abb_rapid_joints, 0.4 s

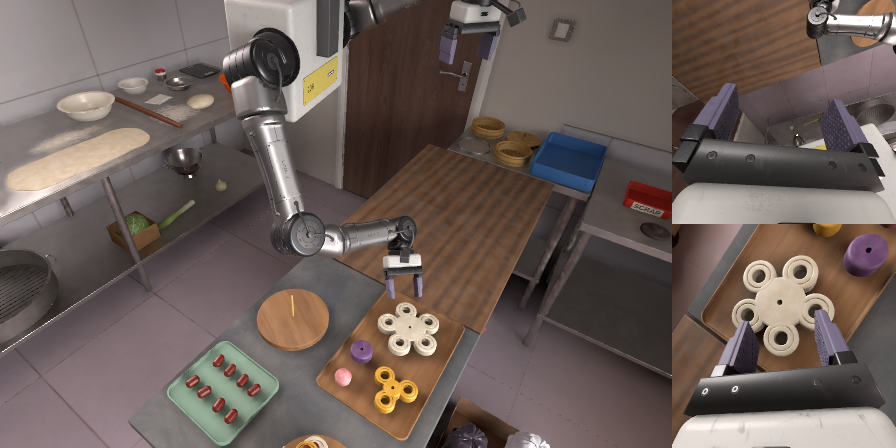R joints 27 25 -70 86 -7 -99 -61, 456 -230 897, 38 -64 -66, -86 -52 1, 64. L joints 114 16 -86 96 -66 96 40, 449 -7 1462, 0 -2 -100, -68 -74 1, 94. Torso joints 571. Base. Camera 563 -977 1740, -30 71 -64, 91 41 3
T_ROB_R: MoveAbsJ [27.0,25.4,-70.0,85.7,-7.3,-98.7,-61.1], vmax, fine, tool0;
T_ROB_R: g_MoveTo 63.9;
T_ROB_L: MoveAbsJ [113.8,16.4,-86.2,96.1,-65.9,96.3,39.6], vmax, fine, tool0;
T_ROB_L: g_MoveTo 94.0;
Set_torso [571.2];
Set_base [0.0,0.0,0.0];

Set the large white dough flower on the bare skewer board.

T_ROB_R: MoveAbsJ [27.5,19.4,-68.8,73.5,-7.9,-96.4,-57.4], vmax, fine, tool0;
T_ROB_L: MoveAbsJ [113.7,16.4,-86.2,96.1,-65.9,96.3,39.6], vmax, fine, tool0;
Set_base [-0.2,0.1,0.0];
